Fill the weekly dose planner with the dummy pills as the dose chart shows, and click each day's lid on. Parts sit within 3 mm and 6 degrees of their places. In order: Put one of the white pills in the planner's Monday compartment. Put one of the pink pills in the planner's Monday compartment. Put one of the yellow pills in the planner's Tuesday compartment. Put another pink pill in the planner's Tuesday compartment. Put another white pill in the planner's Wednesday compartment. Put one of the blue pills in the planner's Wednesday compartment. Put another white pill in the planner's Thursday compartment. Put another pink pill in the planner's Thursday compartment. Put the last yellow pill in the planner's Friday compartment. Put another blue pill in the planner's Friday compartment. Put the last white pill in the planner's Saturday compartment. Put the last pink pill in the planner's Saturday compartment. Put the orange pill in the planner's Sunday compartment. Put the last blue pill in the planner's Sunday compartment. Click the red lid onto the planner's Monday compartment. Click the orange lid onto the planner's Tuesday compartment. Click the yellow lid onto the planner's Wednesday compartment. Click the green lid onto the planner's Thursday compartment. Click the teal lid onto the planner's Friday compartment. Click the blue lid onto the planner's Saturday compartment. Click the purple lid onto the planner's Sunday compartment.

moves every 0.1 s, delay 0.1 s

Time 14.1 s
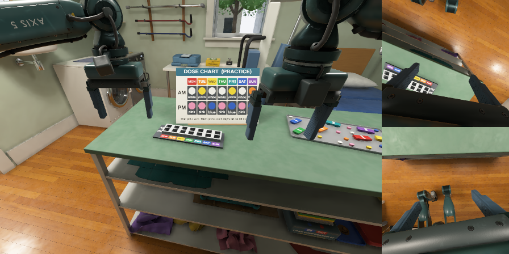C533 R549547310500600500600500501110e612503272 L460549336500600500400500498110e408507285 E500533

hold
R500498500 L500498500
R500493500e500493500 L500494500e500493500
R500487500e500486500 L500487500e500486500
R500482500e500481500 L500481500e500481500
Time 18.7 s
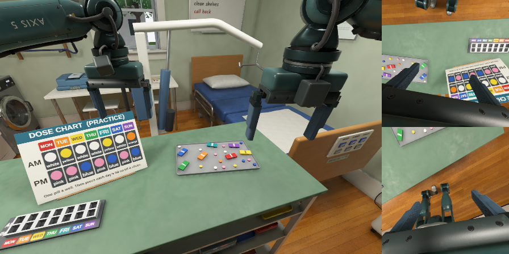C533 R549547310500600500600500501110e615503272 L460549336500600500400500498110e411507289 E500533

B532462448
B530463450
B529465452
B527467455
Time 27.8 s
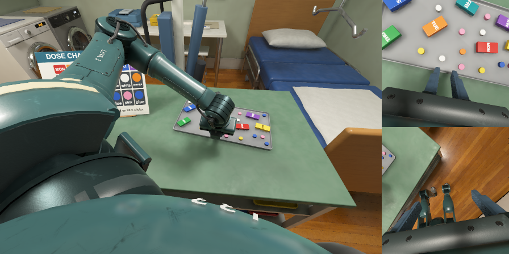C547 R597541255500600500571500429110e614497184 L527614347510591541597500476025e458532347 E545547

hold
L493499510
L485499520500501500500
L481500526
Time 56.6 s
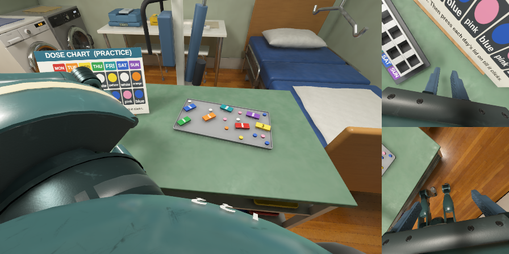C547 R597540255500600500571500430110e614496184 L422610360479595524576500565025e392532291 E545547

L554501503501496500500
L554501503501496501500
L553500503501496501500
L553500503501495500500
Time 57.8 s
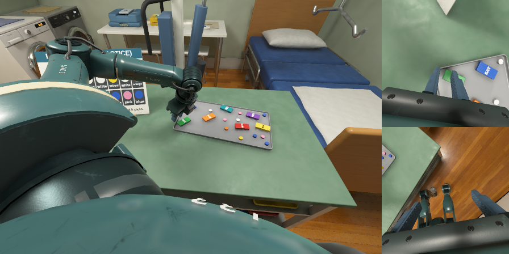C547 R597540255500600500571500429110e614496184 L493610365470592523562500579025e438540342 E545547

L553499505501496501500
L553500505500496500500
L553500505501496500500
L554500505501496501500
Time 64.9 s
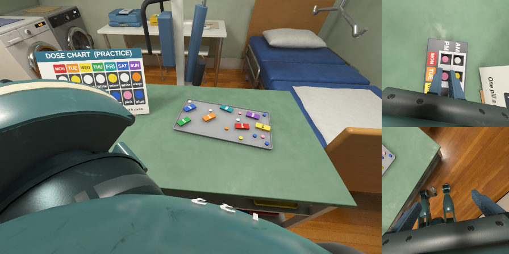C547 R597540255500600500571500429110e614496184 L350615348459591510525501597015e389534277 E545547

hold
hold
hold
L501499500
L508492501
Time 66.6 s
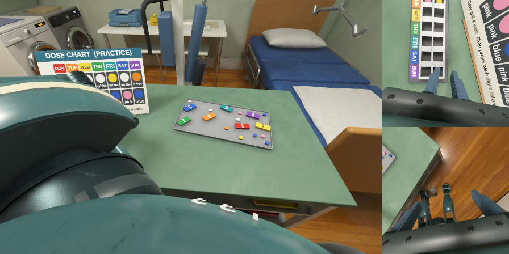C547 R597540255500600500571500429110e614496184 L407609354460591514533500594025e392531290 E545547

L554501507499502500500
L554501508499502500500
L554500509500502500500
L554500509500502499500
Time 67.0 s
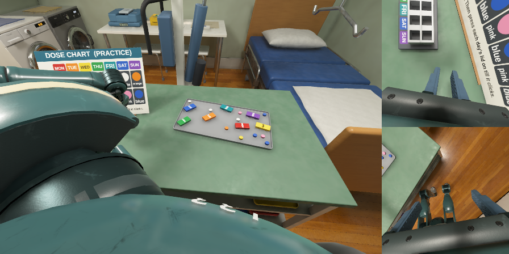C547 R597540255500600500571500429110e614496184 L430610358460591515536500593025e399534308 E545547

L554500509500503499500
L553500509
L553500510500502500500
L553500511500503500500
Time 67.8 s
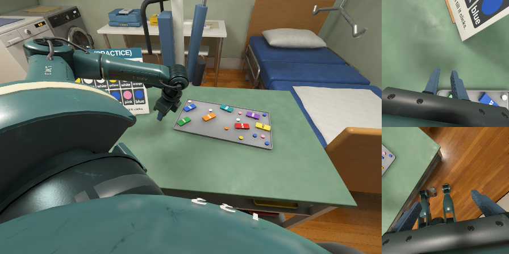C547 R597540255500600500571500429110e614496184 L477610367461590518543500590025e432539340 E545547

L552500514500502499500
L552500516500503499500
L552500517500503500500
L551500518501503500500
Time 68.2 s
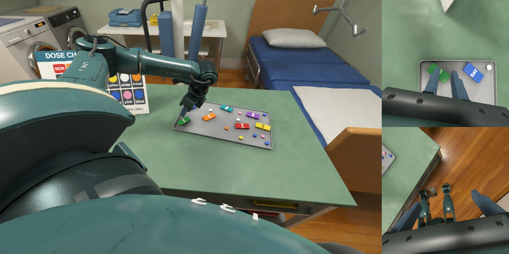C547 R597540255500600500571500429110e614496184 L500610374462591519546501589025e454541347 E545547

L550500519e551500504
L548500519500502499500
L544501518500503500500
L533507514
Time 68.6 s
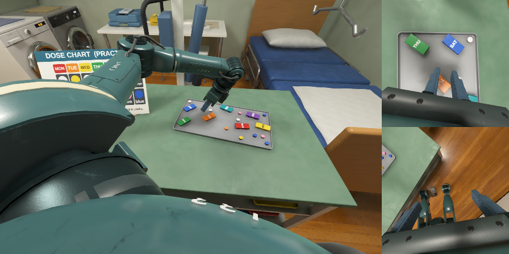C547 R597540255500600500571500429110e614496184 L521610382463591520548501587025e476542347 E545547

L522511510501501499500
L511508506501501499500
hold
hold
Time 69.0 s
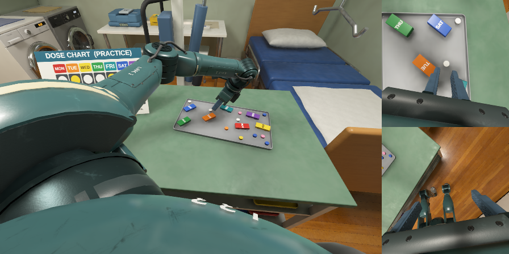C547 R597540255500600500571500429110e614496184 L530613386463591521550500587025e484544345 E545547

hold
L489507506
L480514511501499501500
L482516509
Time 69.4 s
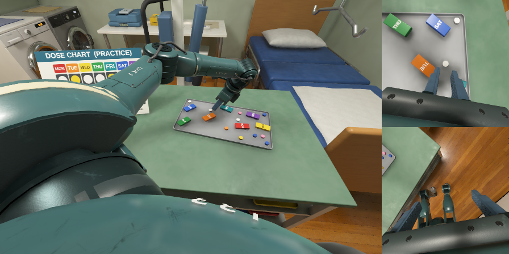C547 R597540255500600500571500429110e614496184 L527615388463590521550500587025e481546346 E545547

L491513504500500500495
L497509501
L500505500
hold
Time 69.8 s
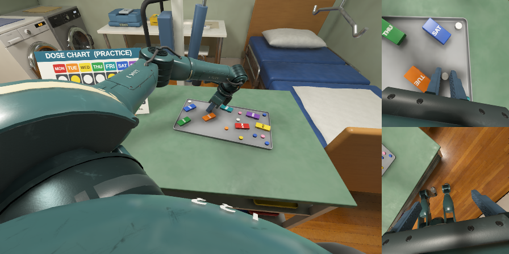C547 R597540255500600500571500429110e614496184 L523620389463590521550500587020e480547346 E545547

L500500500
L500500500500500500496
hold
L500500500500500500496
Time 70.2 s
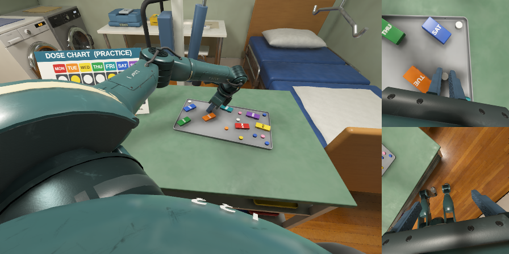C547 R597540255500600500571500429110e614496184 L523620389463590521550500587015e480547346 E545547

hold
L500498500500500500496
L500489500500500500505
L498479499
L489476494
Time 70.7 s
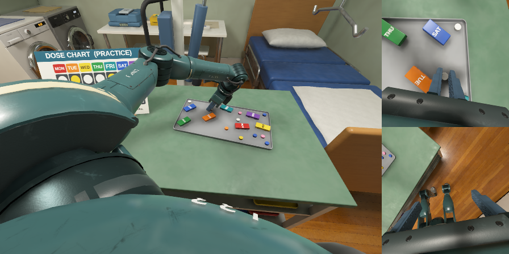C547 R597540255500600500571500429110e614496184 L523615389463590522550500587015e478545346 E545547

L477479487
L465488480
L456496477
L451501476
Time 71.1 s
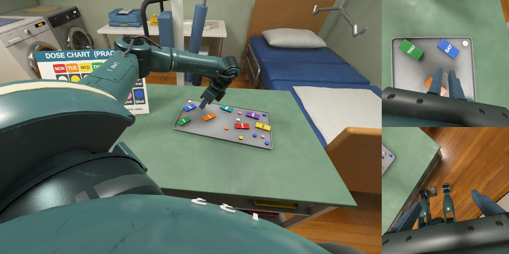C547 R597540255500600500571500429110e614496184 L509610381463590522550499587015e461541348 E545547

L449501476
L448501477
L447501479
L447501480
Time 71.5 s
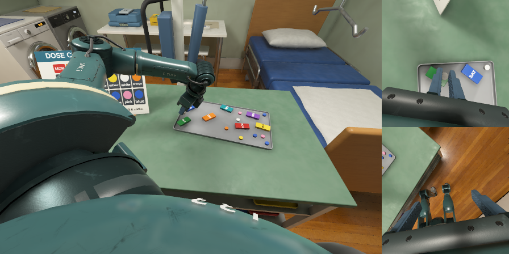C547 R597540255500600500571500429110e614496184 L487610371463590522550499587015e437540342 E545547

L446500482
L446500484
L446500486
L446500488
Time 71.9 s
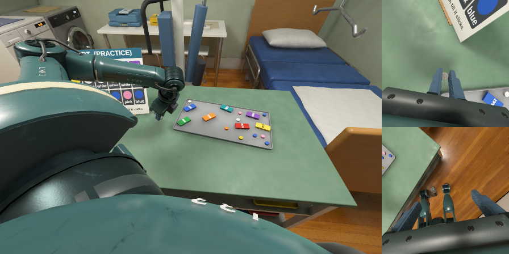C547 R597540255500600500571500429110e614496184 L464610364463590522550500587015e416538329 E545547

L445500489e459494459
L445500491500500500500e462495456
L445500491e466494453
L445500492e472494453
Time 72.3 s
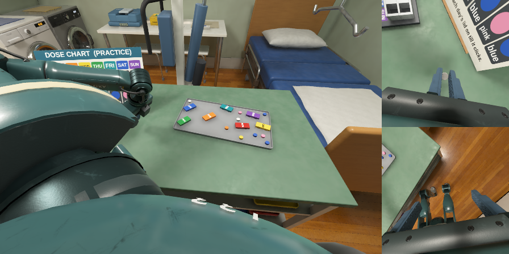C547 R597540255500600500571500430110e614496184 L439610359463591521550500587015e400535310 E545547

L445501493
L445500494
L444499495
L444499496e490493462
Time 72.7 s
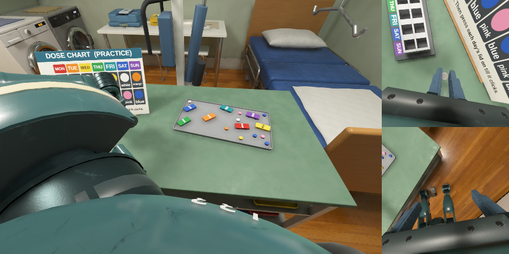C547 R597540255500600500571500429110e614497184 L415610356463591521550500587015e392532291 E545547

L444500497e493495467
L444500497e496496473
L444500498e497496477
L444500499e498498481
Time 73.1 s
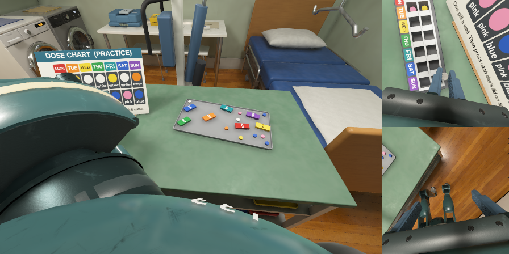C547 R597540255500600500571500429110e614496184 L391610355464591521550500587015e390530278 E545547

L445500500
L448500500
L453500501
L463506501
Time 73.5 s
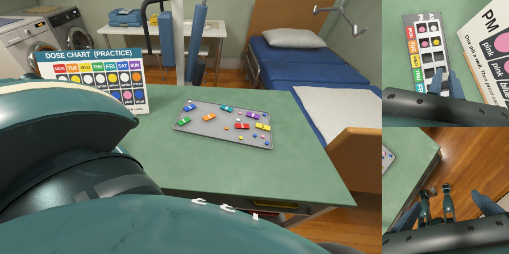C547 R597540255500600500571500429110e614496184 L368610354464591521550500587015e389529275 E545547

L475511501
L487508501
hold
hold
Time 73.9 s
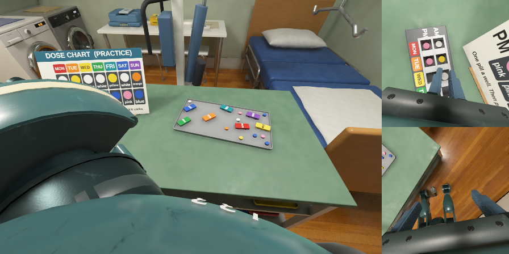C547 R597540255500600500571500429110e614496184 L361613354464591521550500587015e389531276 E545547

hold
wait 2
L499503500
L499505501500500501500
L500504501e500504499
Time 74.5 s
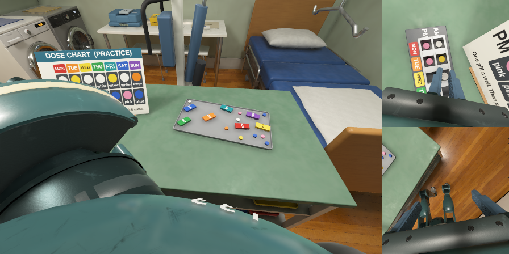C547 R597540255500600500571500429110e614496184 L361614354463591521550500587015e389531277 E545547

L500502500500500500510
hold
hold
hold
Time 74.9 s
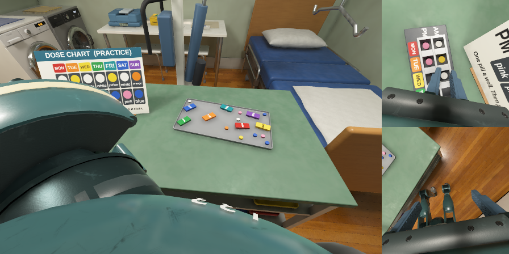C547 R597540255500600500571500429110e614496184 L361614355463591521550500587025e389532276 E545547

L502499500
L508493500
L517486499
L530488498500501499500
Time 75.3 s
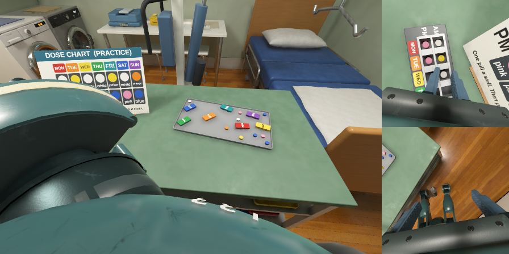C547 R597540255500600500571500429110e614496184 L363612355463591521550500587025e389530275 E545547

L540494498499502499500
L548498498499502499500e500498501
L553500498499502499500e500501505
L555500497499502498500
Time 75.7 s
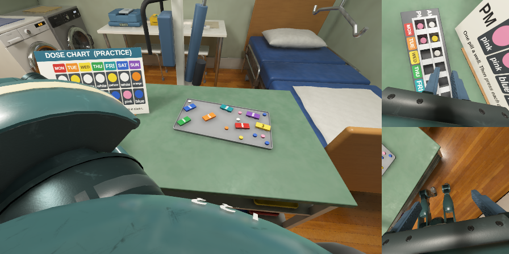C547 R597540255500600500571500430110e614496184 L381610354465591521552500586025e389529276 E545547

L555500497499502498500
L555500497499502499500
L555501498499502499500e503505523
L555501498499502498500e504508525
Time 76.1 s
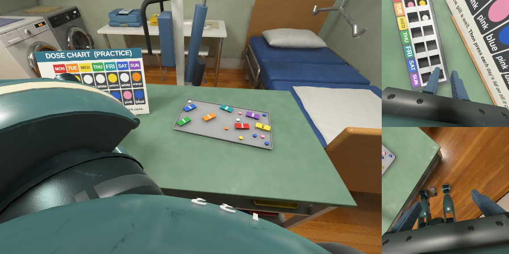C547 R597540255500600500571500429110e614496184 L406610353467592521554500584025e390530283 E545547

L555500497499502498500e507508530
L555500497499502499500e509507535
L555500498499502499500e512510538
L555501498499502498500
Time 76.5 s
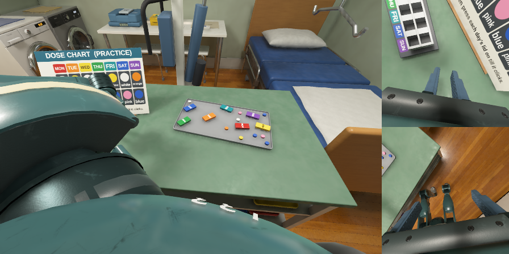C547 R597540255500600500571500430110e614497184 L430610352469592522557500582025e394534298 E545547

L555500497499502498500
L554500497499502499500
L554501497498502499500
L555500497498502498500
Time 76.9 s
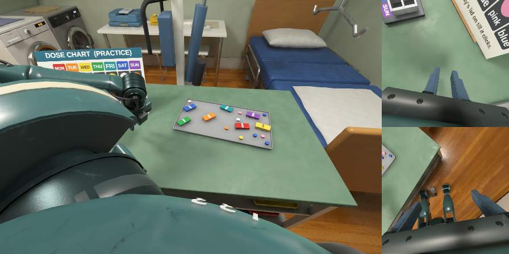C547 R597540255500600500571500429110e614496184 L454610351471593521559500580025e405536317 E545547

L555500497499502498500
L555500497499502499500
L554500497499502499500
L554500498499502499500e548502532
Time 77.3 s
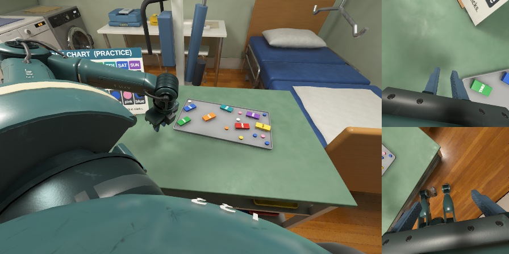C547 R597540255500600500571500429110e614496184 L478610350473594521562500579025e423539335 E545547

L555500498499502498500e552499528
L555500498499502498500e551502522
L554500497499502499500e551503518
L554501497499502499500
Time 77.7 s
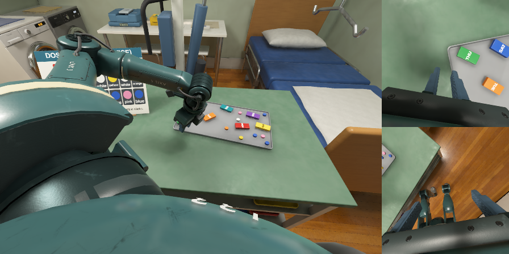C547 R597541255500600500571500430110e614497184 L502610350475595520564500577025e446540345 E545547

L555500498499502498500
L555499497499502498500
L555500497499502498500
L555500498499503499500
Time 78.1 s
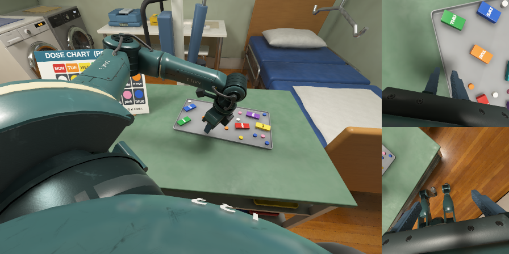C547 R597540255500600500571500429110e614496184 L526610349477596519566500575025e469541348 E545547

L555500498500503499500
L555500497500502498500
L554500497499502498500
L551501498
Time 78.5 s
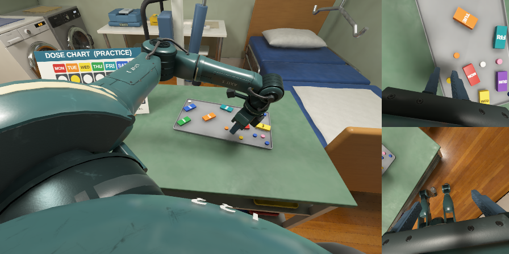C547 R597540255500600500571500429110e614496184 L550610348479596519568500573025e491543344 E545547

L546503499500502499500
L536507499500502498500
L525511500
L512508501
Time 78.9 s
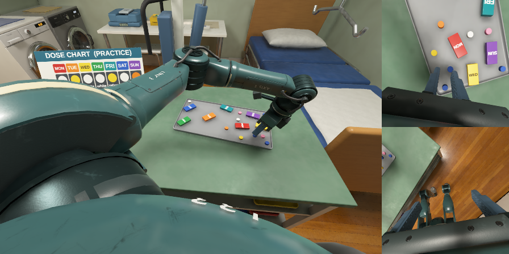C547 R597540255500600500571500429110e614496184 L568612347481597518570500571025e506546337 E545547

L504503501
hold
hold
L493507507500501500500
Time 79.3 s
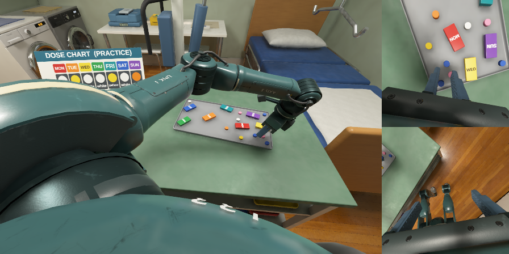C547 R597540255500600500571500429110e614496184 L570613347482597518570500571025e507546336 E545547

L488514513
L490516511
L496513506501500500496
L498509502
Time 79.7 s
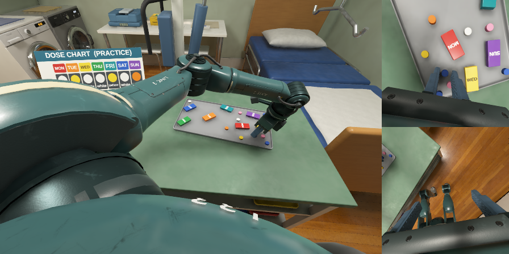C547 R597540255500600500571500429110e614496184 L566619351482596519571500571025e504549337 E545547

L499505500500500500495
hold
hold
L501499500500500500496
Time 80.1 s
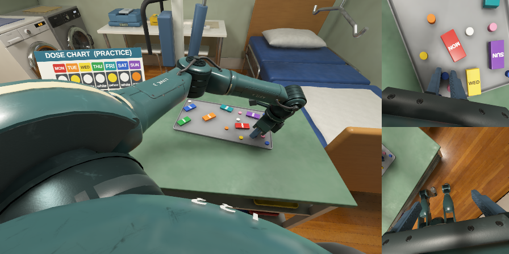C547 R597540255500600500571500429110e614496184 L566620351482596519571500571020e504549337 E545547

hold
L500500500500500500496
hold
L500498500500500500496
L500489500500500500505
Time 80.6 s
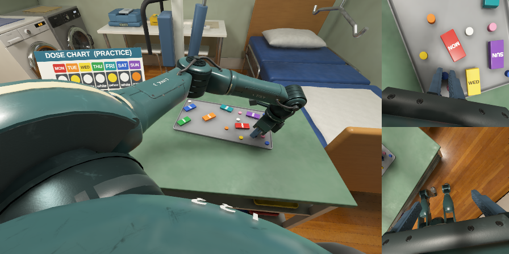C547 R597540255500600500571500429110e614496184 L566620351481596519571500571015e504549337 E545547

L498479500
L487476500
L473479500e472484515
L459487500
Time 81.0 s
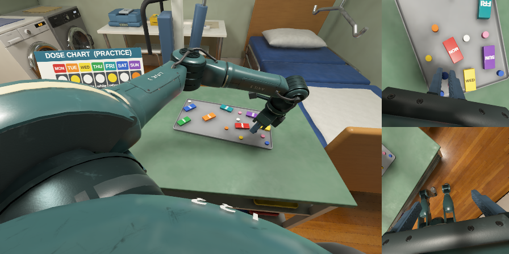C547 R597540255500600500571500430110e614496184 L560611351482596519571499571015e497544341 E545547

L450496500
L445500500
L444500499
L443501499
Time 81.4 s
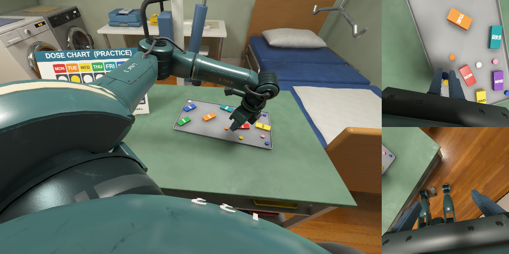C547 R597540255500600500571500429110e614496184 L538610351482597519571499571015e475542347 E545547

L443501499
L443501500
L443501500
L443501499
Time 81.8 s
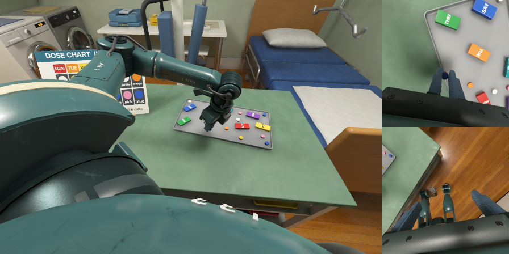C547 R597540255500600500571500429110e614496184 L513610351482597519571499571015e450541346 E545547

L444500499
L444500500
L444500500
L444500500
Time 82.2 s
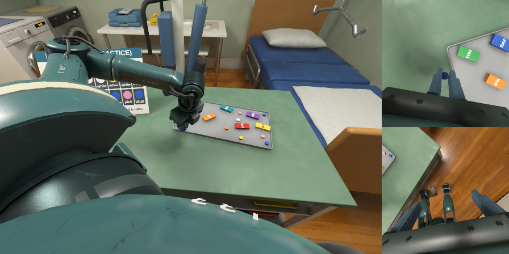C547 R597540255500600500571500429110e614496184 L488610350482597519571500571015e426539336 E545547

L445500500
L444500500
L444500499e457494455
L444500500e461496451
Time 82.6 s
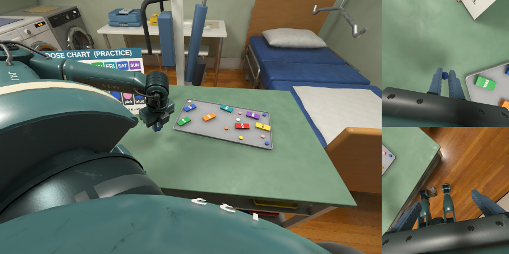C547 R597540255500600500571500429110e614496184 L464610350482597518571500571015e405536318 E545547

L444500500
L444500500
L444500500
L444500500e484493453
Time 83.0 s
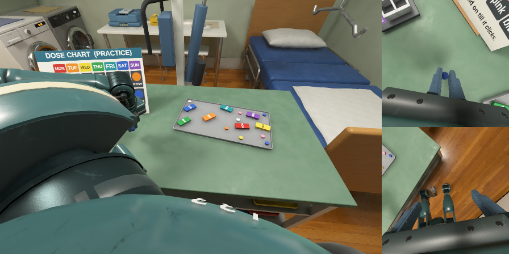C547 R597540255500600500571500429110e614496184 L439610349482597518571500571015e393533296 E545547

L444500500
L444500500
L444499500501500501500
L444499500e497495470
